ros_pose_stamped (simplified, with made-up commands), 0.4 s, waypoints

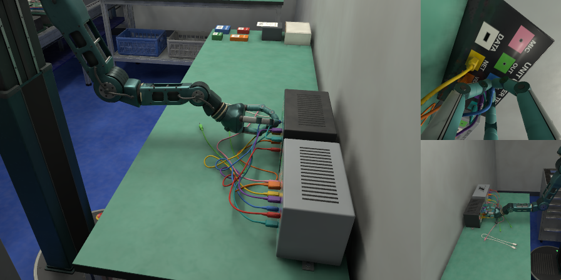R 683 33 944, 100 -6 0, 0 0 100, 6, tips 0 -6 152, 9 5 150, -15 9 153. Base. Camera 660 -893 1488, -15 82 -56, 98 18 -1
pose: {position: {x: 0.6828, y: 0.0334, z: 0.9441}, orientation: {x: 0.514, y: 0.484, z: 0.486, w: 0.515}}
gripper: {position: 0.0057}
thumb: {thumb_x: 0.0000, thumb_y: -0.0058, thumb_z: 0.1515}
index: {index_x: 0.0087, index_y: 0.0050, index_z: 0.1501}
middle: {middle_x: -0.0153, middle_y: 0.0088, middle_z: 0.1526}
base: {forward: 0.0000, left: 0.0000, turn_left: 0.000}

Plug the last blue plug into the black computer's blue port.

pose: {position: {x: 0.6950, y: 0.0329, z: 0.9482}, orientation: {x: 0.513, y: 0.483, z: 0.487, w: 0.516}}
gripper: {position: 0.0060}
thumb: {thumb_x: 0.0000, thumb_y: 0.0169, thumb_z: 0.1367}
index: {index_x: -0.0077, index_y: -0.0040, index_z: 0.1388}
middle: {middle_x: 0.0073, middle_y: -0.0045, middle_z: 0.1388}
